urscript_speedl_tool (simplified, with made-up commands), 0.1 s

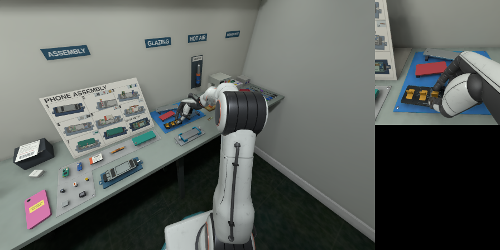R -65 545 691, -53 81 -24, -35 5 93, 7, tips 21 46 176, 22 87 178, 9 62 106, -14 57 94, -30 56 85. Camera 581, 0 65 76, 100 0 0

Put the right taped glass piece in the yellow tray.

speedl(in_tool([0.000, 0.000, 0.000, 0.00, 0.00, 0.00]), a=5)
rq_move(252)
set_thumb([0.000, 0.030, 0.000])
set_index([-0.001, -0.036, -0.008])
set_middle([0.000, 0.000, 0.000])
set_ring([0.000, 0.000, 0.000])
set_little([0.000, 0.000, 0.000])
